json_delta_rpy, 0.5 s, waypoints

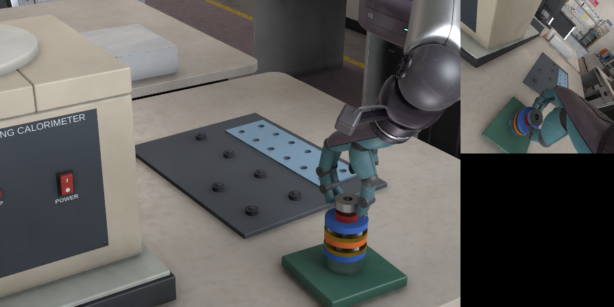R 496 373 128, 0 0 -100, 9 -100 0, 37, tips 13 19 124, 24 71 126, 6 71 126, -10 40 57, -22 41 51. Base. Camera 1063 1104 631, -42 -80 -43, -88 47 -1

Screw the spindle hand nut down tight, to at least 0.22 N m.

{"arm": {"position": {"x": 0.0, "y": 0.0, "z": 2.0}, "rotation": {"roll": -0.3, "pitch": -0.2, "yaw": 66.3}, "grip": 0.45, "thumb": {"thumb_x": 1.8, "thumb_y": 0.2, "thumb_z": 1.0}, "index": {"index_x": 0.1, "index_y": 3.1, "index_z": 0.0}, "middle": {"middle_x": 0.0, "middle_y": 5.2, "middle_z": 0.1}, "ring": {"ring_x": 0.0, "ring_y": 0.2, "ring_z": 9.3}, "little": {"little_x": 0.9, "little_y": -1.6, "little_z": 6.3}}, "base": {"forward": 0.1, "left": 0.5, "turn_left": 0.0}}
